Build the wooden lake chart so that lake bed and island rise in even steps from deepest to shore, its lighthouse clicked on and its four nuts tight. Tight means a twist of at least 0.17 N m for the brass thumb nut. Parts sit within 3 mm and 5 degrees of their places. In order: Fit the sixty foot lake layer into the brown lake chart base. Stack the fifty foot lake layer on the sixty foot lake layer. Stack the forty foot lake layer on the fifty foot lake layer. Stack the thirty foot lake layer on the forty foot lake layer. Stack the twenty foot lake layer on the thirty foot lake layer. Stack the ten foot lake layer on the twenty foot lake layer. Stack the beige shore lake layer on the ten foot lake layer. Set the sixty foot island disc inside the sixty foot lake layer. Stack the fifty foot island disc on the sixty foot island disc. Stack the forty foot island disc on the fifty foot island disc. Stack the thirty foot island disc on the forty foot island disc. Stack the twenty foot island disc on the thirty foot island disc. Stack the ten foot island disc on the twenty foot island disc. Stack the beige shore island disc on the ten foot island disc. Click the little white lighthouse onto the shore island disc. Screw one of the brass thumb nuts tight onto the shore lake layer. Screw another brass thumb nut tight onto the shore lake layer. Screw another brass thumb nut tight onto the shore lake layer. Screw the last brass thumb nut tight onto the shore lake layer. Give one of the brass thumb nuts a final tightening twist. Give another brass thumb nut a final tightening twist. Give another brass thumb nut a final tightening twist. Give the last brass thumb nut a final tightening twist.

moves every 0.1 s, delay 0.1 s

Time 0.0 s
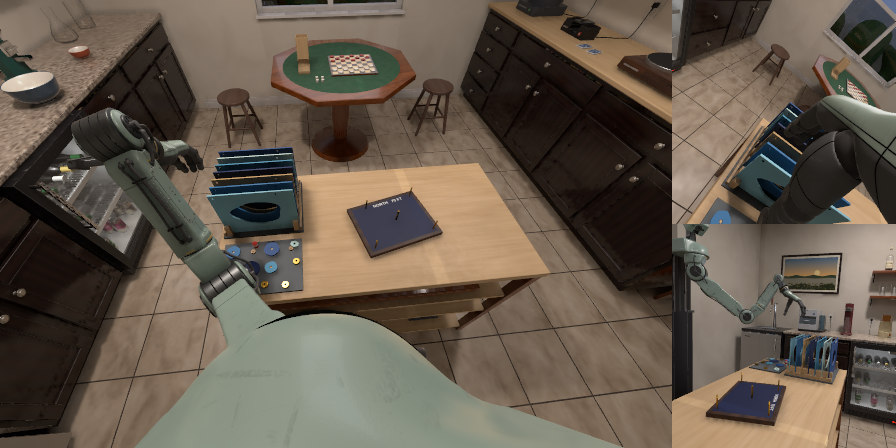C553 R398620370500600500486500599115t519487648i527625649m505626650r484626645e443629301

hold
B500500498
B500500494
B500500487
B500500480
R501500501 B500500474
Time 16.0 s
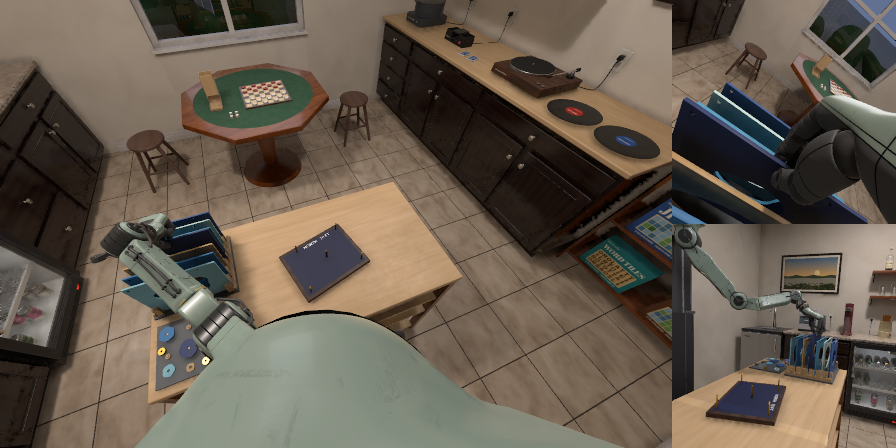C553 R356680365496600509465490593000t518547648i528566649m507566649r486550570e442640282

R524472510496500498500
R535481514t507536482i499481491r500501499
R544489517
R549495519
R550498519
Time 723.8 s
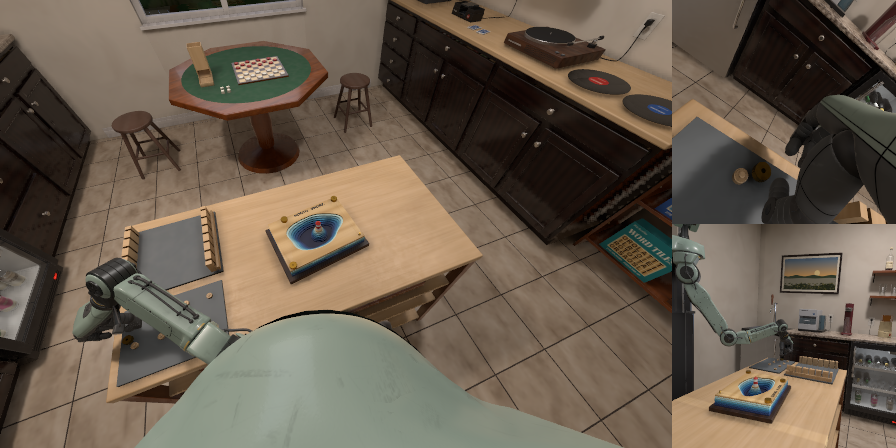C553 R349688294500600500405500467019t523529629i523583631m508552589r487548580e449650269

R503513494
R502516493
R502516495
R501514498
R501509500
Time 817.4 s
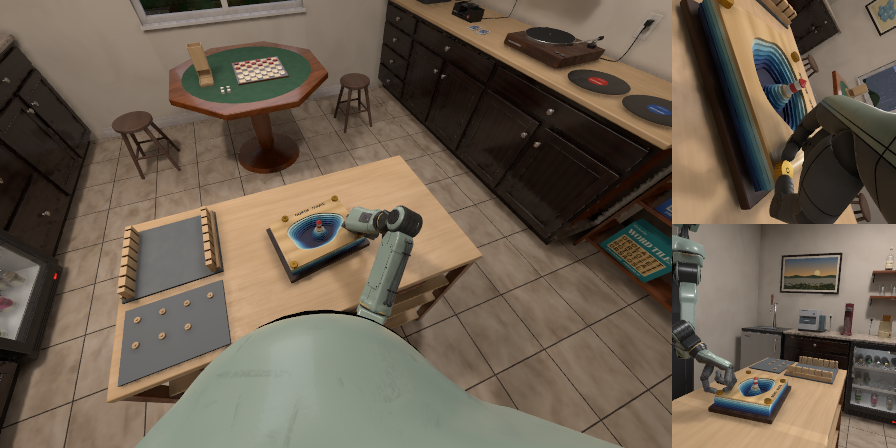C553 R521683374512594531412495548008t518536630i524572631m508554576r487552567e510661273

R502502502498510501500
R502502502498512501500
R502502502498510501500
R502502502498508500500
hold
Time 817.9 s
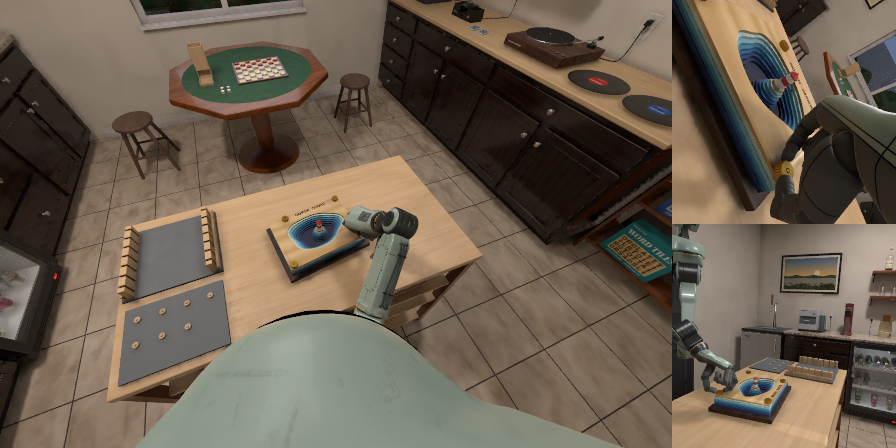C553 R521683374515595527421495561008t518536630i524572631m508554576r487552567e509661271

hold
Rt506520490i503482490
Rt502507497i501493497
Rt500499500i499500500
Ri499500500
R502502502t500499500i500501500
R502501502500501500500t502498500i500503500m500499503r500499503
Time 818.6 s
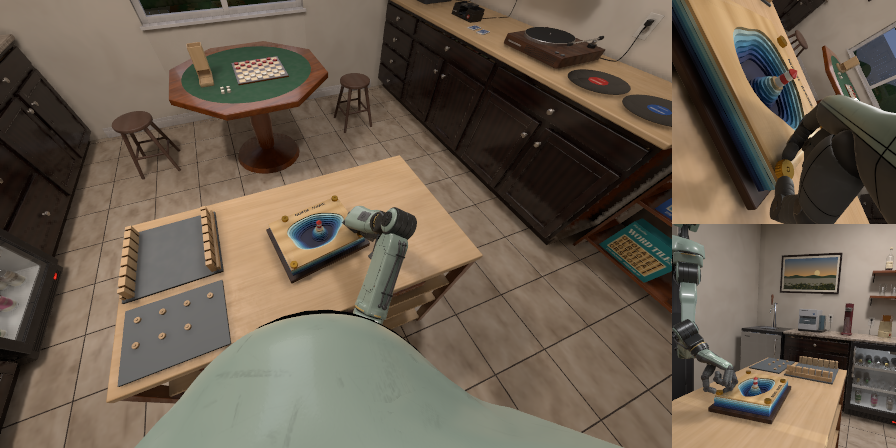C553 R521683374516595526422496563010t517534630i524574631m508554576r487552567e508661271

Rt503496499i499506499m500498508r500497507
R500501501t504496499i499506500m500498509r500497508
Rt503499499i499505500m500499508r500498508
Rm500500506
Rr500500503
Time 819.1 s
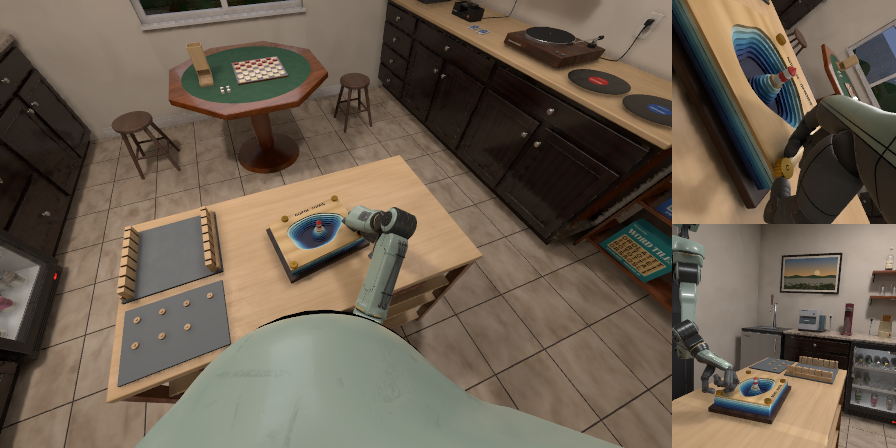C553 R521683374516595526423496563016t522531629i523580630m508552586r487548577e508661271

Rr500500502
Rm500501501
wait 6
R500499500
R500497500
R499492502500499500500
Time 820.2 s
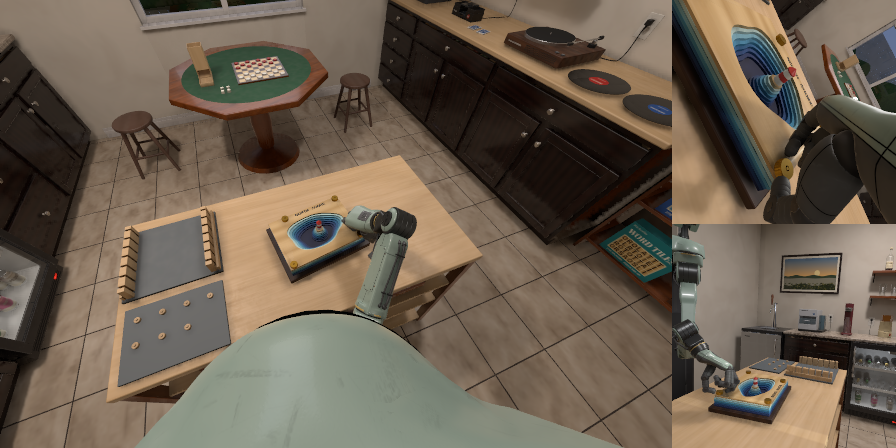C553 R521683374516595526423496563016t522532629i523581630m508553589r487548580e508661271

R497488506500497500500
R492486514501492500500
R487487523501487500500
R482490533501481499500
R478494540502478499500
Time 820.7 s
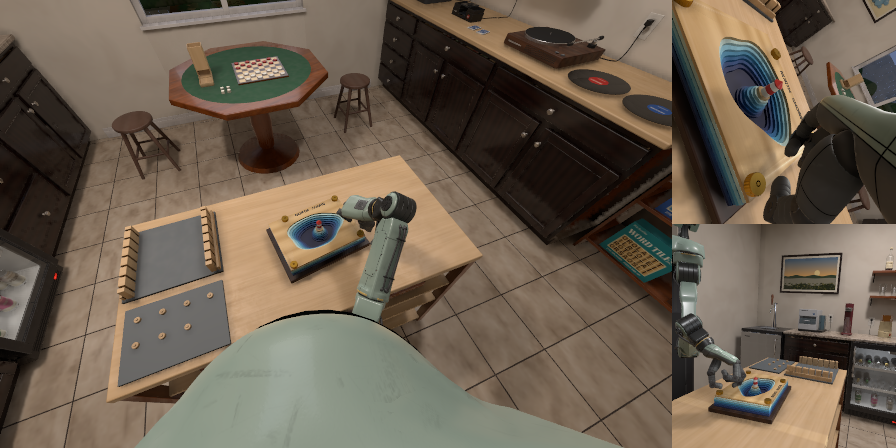C553 R517677382512595529414496550016t522532629i523581630m508553589r487548580e511658279

R477497542502477500500
R478499540502478500500
R481501536502480500500
R483502531502482500500
R484503529502484500500
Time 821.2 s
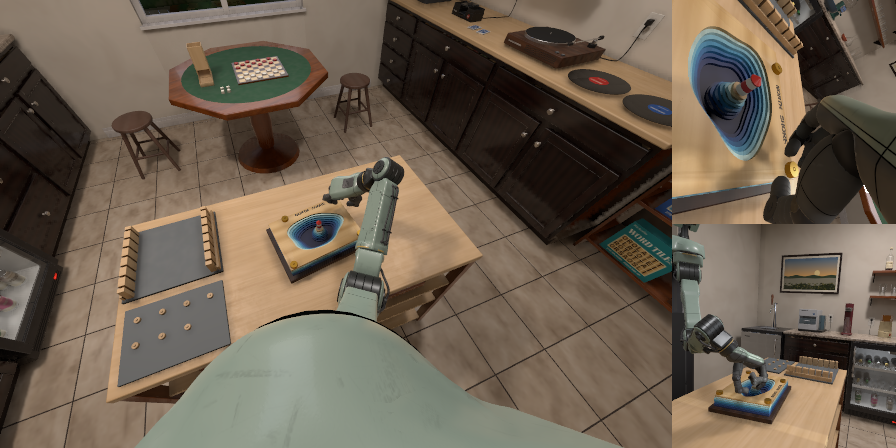C553 R505676404500594534401496511016t522532629i523581630m508553589r487548580e514644303

R486504526502486500500
R488505523502488500500
R492504515501492500500
R497502507501496500500
R499501501
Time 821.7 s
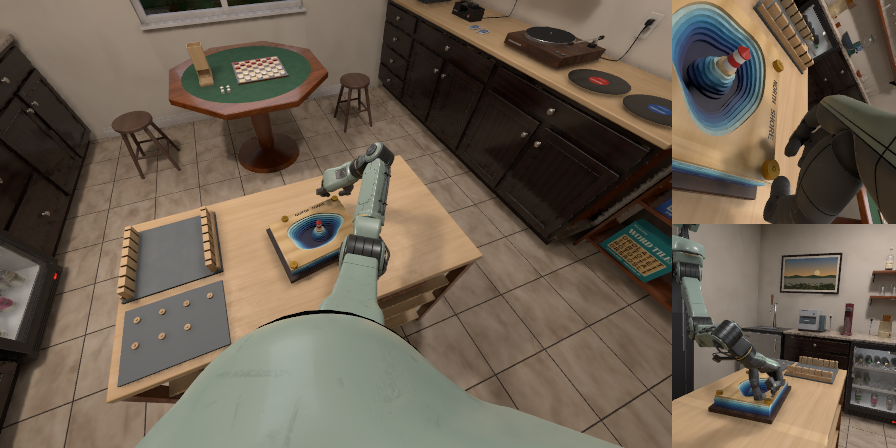C553 R498678415492593535401496489016t522532629i523581630m508553589r487548580e514629319

hold
hold
hold
R501503500
R501505499
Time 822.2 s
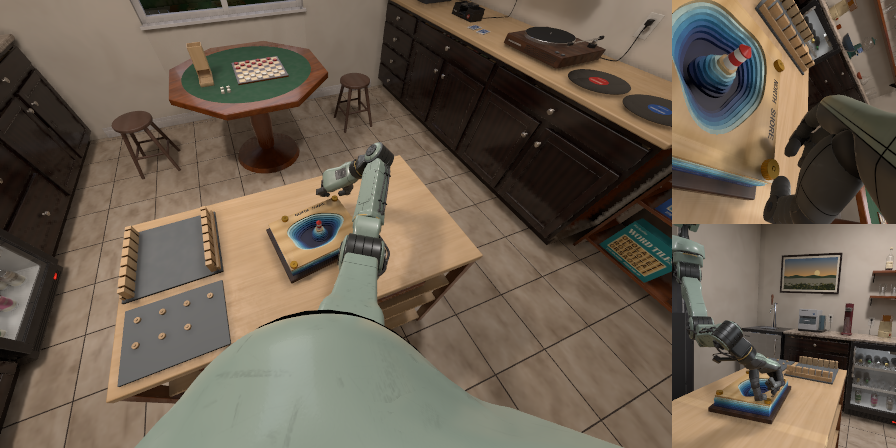C553 R498679415492593536401496489016t522532629i523581630m508553589r487548580e514629320

R501507498
R501509499
R501509500
R500506500
hold
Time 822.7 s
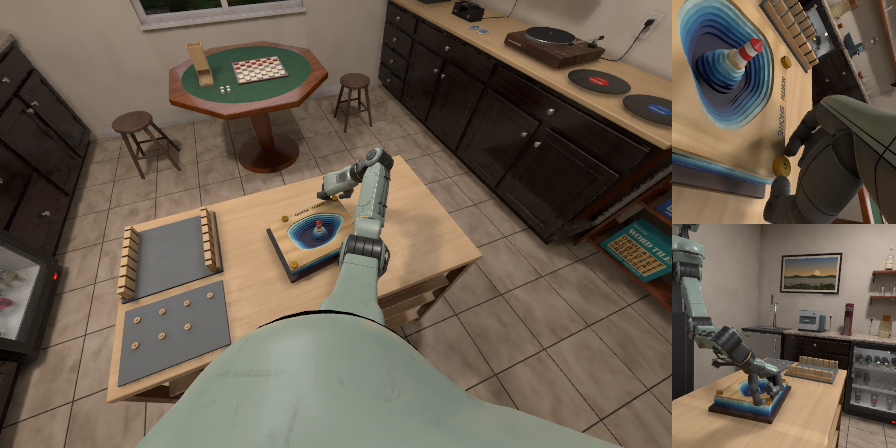C553 R498683415492593536401496489016t522532629i523581630m508553589r487548580e514629319

hold
hold
R500500499500501500500t500503500i500497500
Rt500505500i500495500
R500500499500501500500
Ri501495500
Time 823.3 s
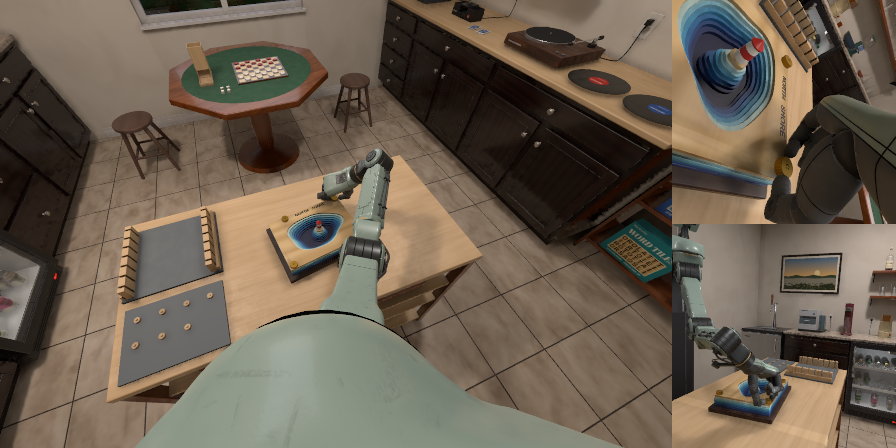C553 R498683415492593536401496490012t522534629i523578630m508553589r487548580e514630319

Ri500495500
Rt500501500i500495500
Rt500502500i500495500
R500501501500501500500t500504500i500495500
R500501501500502500500t501504498i501495498r500500499
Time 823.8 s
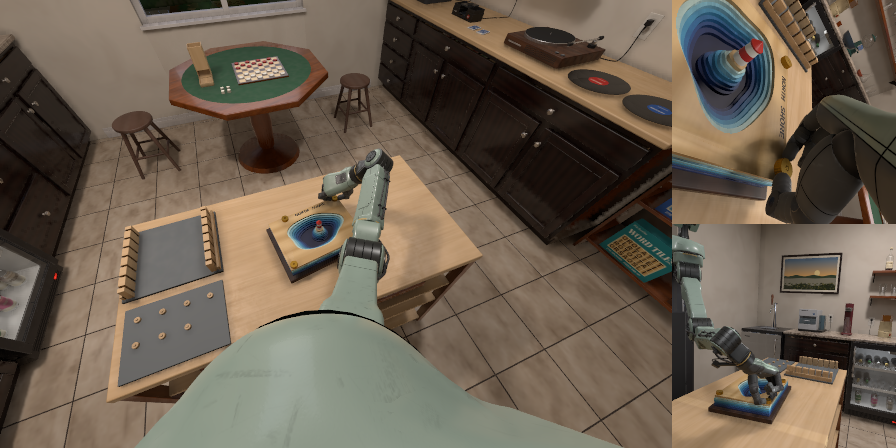C553 R498683415492593536401496490008t522536629i524573631m508553590r487548580e514630318

R500502500500504500500t502514494i503487493m500499497r500500497
R500502500500509500500t503522489i505479487m500499496r500500496
R500502500500514500500t503524488i504477486
R500502500500516500500t504524487i505477486m500500496r500500497
R501502501500516500500m500500496r500500497
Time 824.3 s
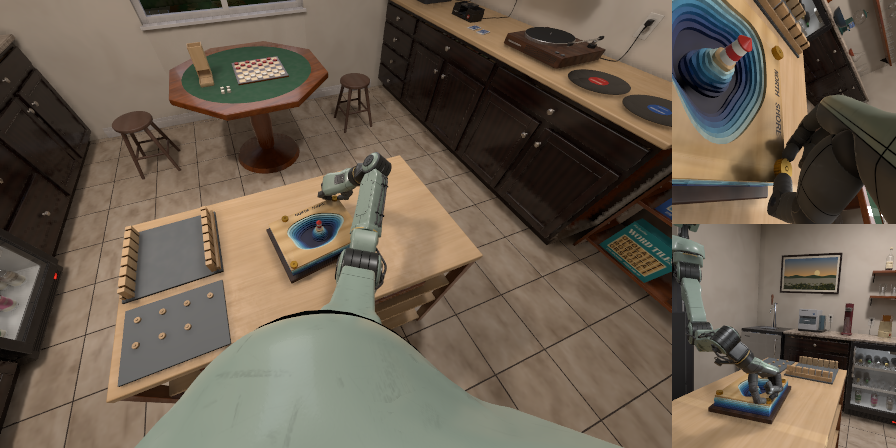C553 R498683415498593537400496506007t520536630i525572631m508552586r487548576e513635314

R501502501499513500500m500500496r500500497
R501501501499509500500t507525486m500500496r500501497
R502501502m500500496r500501497
R502501502500502501500
Ri505478487m500501497r500501497
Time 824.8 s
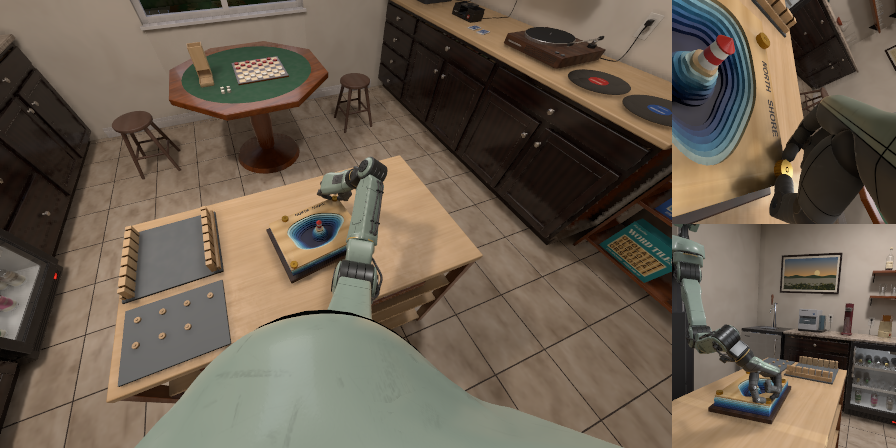C553 R498683415504593535403496522007t519536630i524572631m508552579r487549571e510640309

hold
hold
R501501502500503500500m500501499r500502499
R501501502499506500500
R501501502499510500500
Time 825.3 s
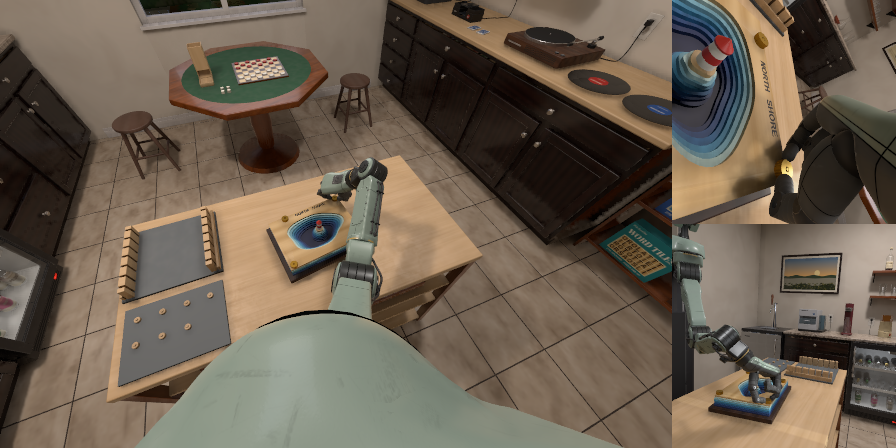C553 R498683415504594535403495524008t519536630i524573631m508554576r487551568e510641309

R501501502498512500500
R502501502498510500500
R502502502499507500500
R502502502500505500500
hold
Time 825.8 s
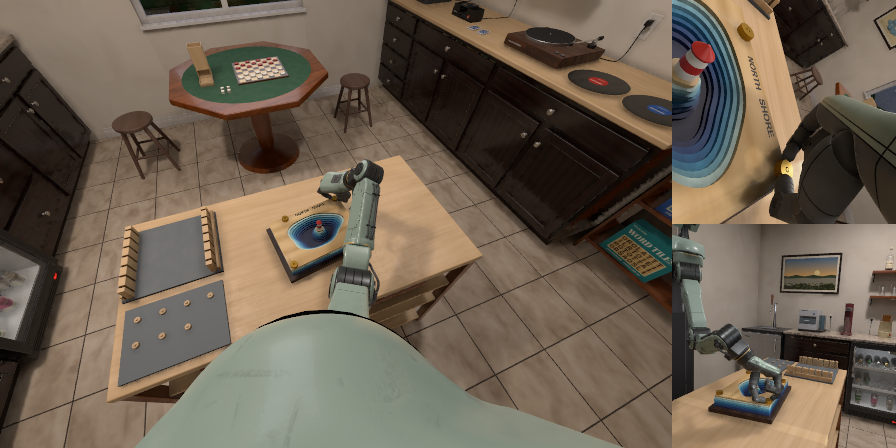C553 R499683415509594532408496538008t518536630i524573631m508554576r487552568e509643306

hold
R502502502499503500500
R502502503499506500500t509525486
R502502503498510501500
R502502503497512501500
